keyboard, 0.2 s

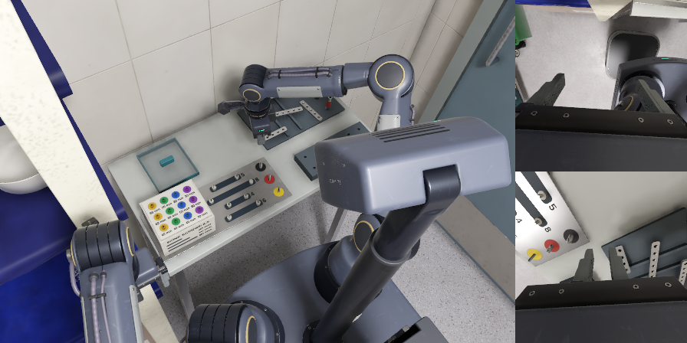R 46 1006 768, 10 99 5, -19 -3 98, 23. L -195 821 252, 0 100 0, 86 0 52, 110. Base. Camera 1944, 3 84 54, 100 -4 0

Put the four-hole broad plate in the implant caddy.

R> d25 f9 w31 k1 q10 l2
